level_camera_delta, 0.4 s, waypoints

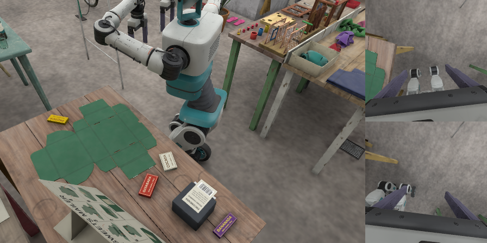R -52 734 1575, 0 100 0, 38 0 93, 128. L -197 729 1291, 0 100 0, 37 0 93, 128. Base. Camera 1722, 4 71 70, 100 -6 0

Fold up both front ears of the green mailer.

R498500500 L498500498 B500500578
